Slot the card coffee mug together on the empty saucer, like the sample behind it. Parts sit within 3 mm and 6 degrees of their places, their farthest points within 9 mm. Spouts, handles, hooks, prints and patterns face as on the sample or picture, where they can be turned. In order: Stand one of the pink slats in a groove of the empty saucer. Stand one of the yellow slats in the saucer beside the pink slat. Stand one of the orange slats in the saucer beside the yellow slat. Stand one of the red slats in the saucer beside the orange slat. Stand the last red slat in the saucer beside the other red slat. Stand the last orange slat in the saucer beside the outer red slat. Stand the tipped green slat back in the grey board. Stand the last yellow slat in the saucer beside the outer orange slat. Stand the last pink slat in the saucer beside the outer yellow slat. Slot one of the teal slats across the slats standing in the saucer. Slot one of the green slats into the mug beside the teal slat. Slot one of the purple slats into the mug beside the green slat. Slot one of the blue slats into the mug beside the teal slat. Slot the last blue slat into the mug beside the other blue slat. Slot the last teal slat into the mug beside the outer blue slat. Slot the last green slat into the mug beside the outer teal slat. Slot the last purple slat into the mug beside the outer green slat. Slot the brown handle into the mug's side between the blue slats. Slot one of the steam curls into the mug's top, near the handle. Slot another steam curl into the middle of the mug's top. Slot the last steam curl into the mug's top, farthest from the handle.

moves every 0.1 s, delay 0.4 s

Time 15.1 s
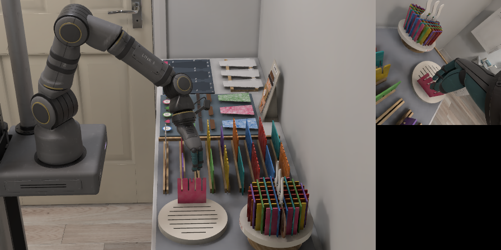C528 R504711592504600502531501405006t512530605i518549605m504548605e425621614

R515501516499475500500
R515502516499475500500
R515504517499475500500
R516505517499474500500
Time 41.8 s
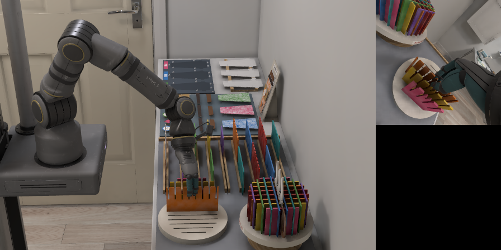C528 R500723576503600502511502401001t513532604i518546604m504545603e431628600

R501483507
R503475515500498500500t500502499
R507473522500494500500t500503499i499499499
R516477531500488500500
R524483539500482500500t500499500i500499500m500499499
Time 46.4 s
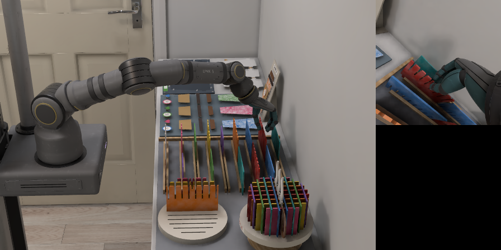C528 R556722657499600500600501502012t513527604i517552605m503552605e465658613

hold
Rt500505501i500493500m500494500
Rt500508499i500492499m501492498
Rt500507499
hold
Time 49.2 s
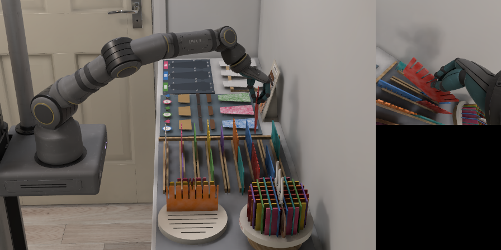C528 R546692645500600500597500474000t513533605i519544605m503544604e453640609

R469500459499526501500e476484496
R469500458499526501500
R469501456499525501500
R468501453500525500500
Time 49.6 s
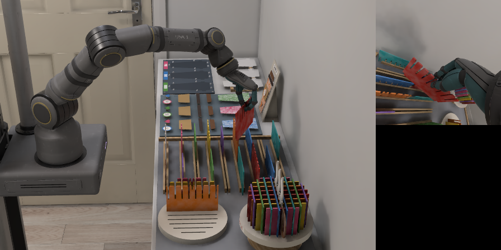C528 R537692634500600500587500451000t513533605i519544605m503544604e444632608

R468502451500526500500
R469502448500526500500
R469503446500526501500
R469504443500526501500
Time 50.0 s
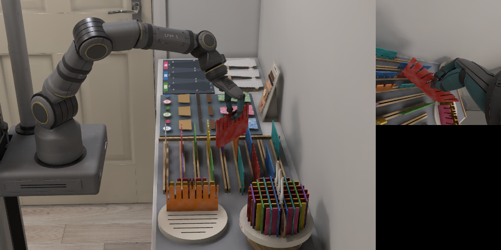C528 R526692619500600500568500427000t513533605i519544605m503544604e436628607

R469504441500526501500e484494498
R469504440499526500500e486496496
R469504439499525500500
R470504441499525500500
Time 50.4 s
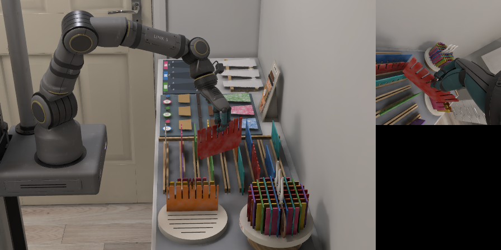C528 R517693604500600500548500412000t513533605i519544605m503544604e429624608

R472504444500523500500
R477504455500519501500
R482503466500514501500
R489501479500509500500
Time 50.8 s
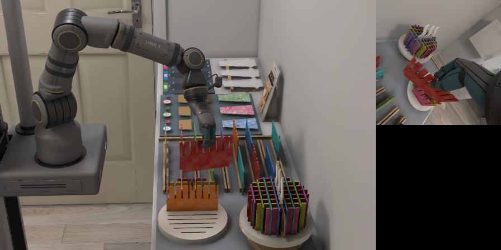C528 R507695583500600500519500402000t513533605i519544605m503544604e425623607

hold
hold
hold
hold
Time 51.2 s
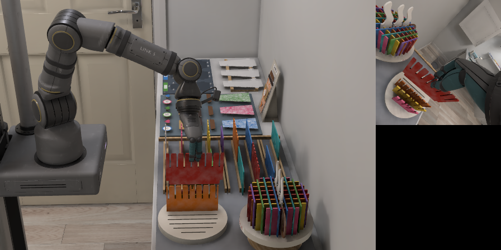C528 R501696573500600500504500400000t513533605i519544605m503544604e424623606

R500506499502500500500
R499512498504499499500
R499525498505499498500
R500536499
R500544500e512510483
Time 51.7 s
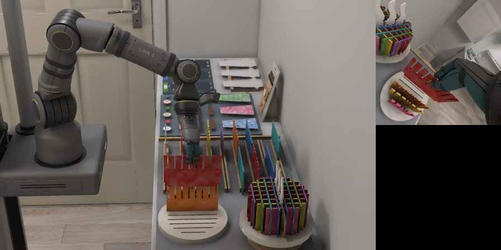C528 R501696572500600500503500400000t513533605i519544605m503544604e424623605

R500546500
R500541500
R500532500
R500520500
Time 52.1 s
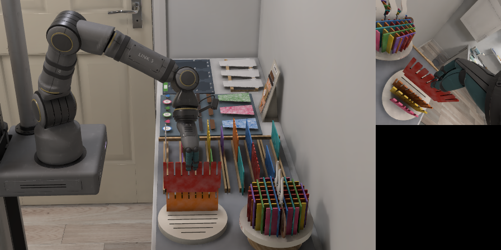C528 R501705571502600505503505400000t513533605i519544605m503544604e426624602

R500510500
hold
hold
hold
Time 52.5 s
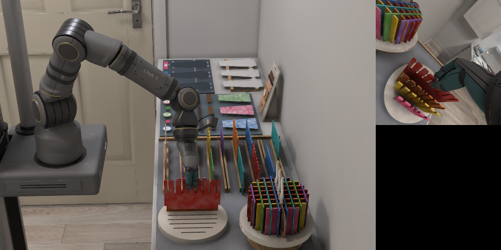C528 R501716571502600505503505400000t513533605i519544605m503544604e429627598

R501501500
hold
R501504500
R501507500
R500509500
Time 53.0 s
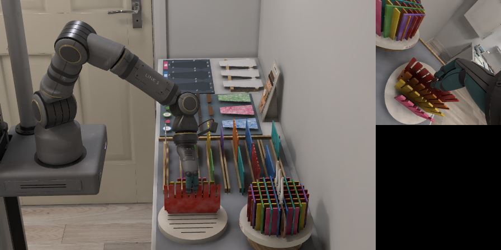C528 R501718571502600505503505400000t513533605i519544605m503544604e430628598

R500510500
R500510500
R500510500
hold
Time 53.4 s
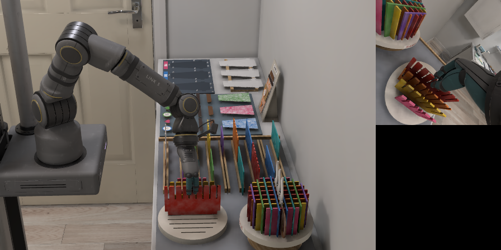C528 R501719571502600505503505400000t513533605i519544605m503544604e431628597

hold
hold
hold
hold
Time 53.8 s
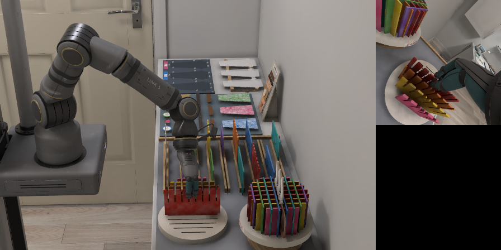C528 R501722571502600505503505400000t513533605i519544605m503544604e432629597

Rt500501500i499500500m501500500
Rt500501500i500499500m500499500
Rt500499500i500501500m500501500
Rt500499500i501502500m499502500
Rt500498500i500503500m500503500
hold
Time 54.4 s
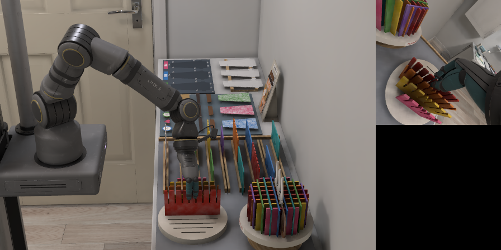C528 R501722571502600505503505400000t513532605i519544605m504544604e432629597

Rt500499499i500501500m500501500
Rt500499499m500499500
R501499499m500499500
R501497499t500498500
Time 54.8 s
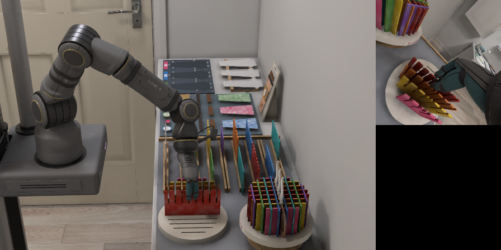C528 R501723571502600505503505400004t513530605i519547605m503547604e432629596

R500492501
R500484505
R502478511500498500500
R507474516500494500500
R513476520499488500500
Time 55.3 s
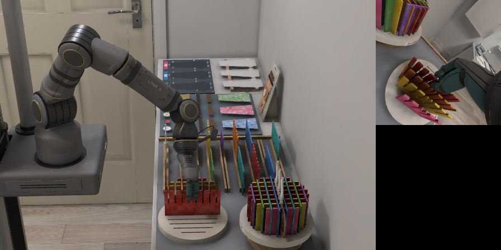C528 R501722571502600505503505400004t513530604i519547605m503546604e432629597

R519481523499482500500
R523486524499477500500i499501500m500501500e498498502
R526489525499475500500t500501500m500502501
R527491525500474500500
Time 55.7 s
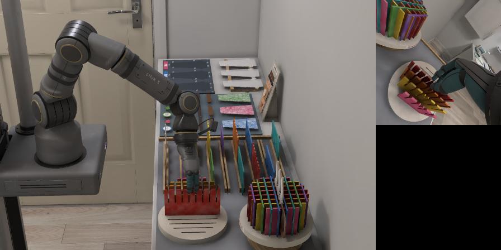C528 R502715575502600505509504400005t513529604i519547605m503546604e429626600

R528493525499473500500
R528496525500473499500i500501500
R528498525499473499500m500501500
R527499524499474499500
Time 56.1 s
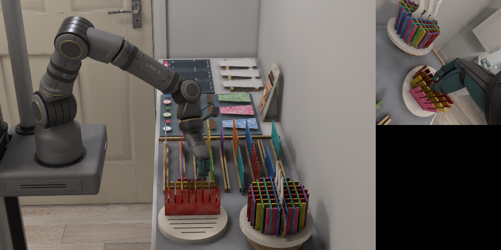C528 R510711583501600504533503406005t513530604i518548605m503548605e429626601

R527501525499474499500
R527503525499473500500
R528505525500473500500
R527506525500473500500e514514486
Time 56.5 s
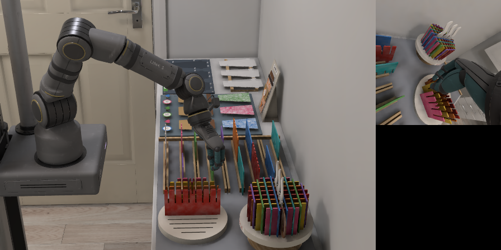C528 R518710591500600503559502419006t513530604i518549605m503548605e431627600

R527506525500474499500e515516486
R527507524499474499500
R527507524499474499500
R527507524499473499500
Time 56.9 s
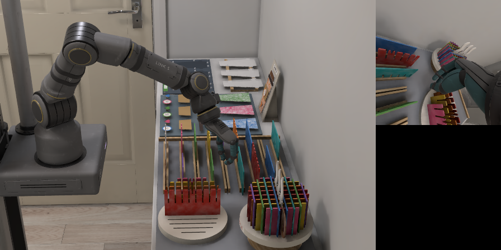C528 R527711599499600502580502440006t513530604i518549605m503549605e435630597

R527507525500473499500
R527506525500474499500
R526506524500475499500
R523506520499478499500
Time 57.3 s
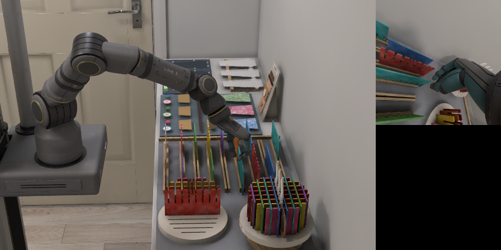C528 R535713607499600501594501465006t513530604i518549605m503549605e440636593

R518505516500482499500
R512503510500488499500
R507501506500493500500
hold
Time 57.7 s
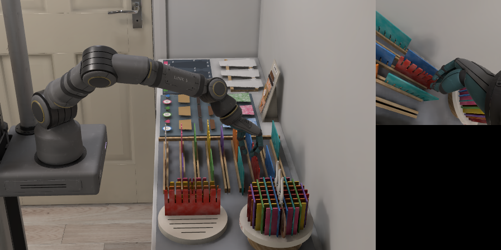C528 R543715614499600500600501492006t513530604i518549605m503549605e446644590

R501500501
hold
hold
R500507500t500497500i499503500m500503500
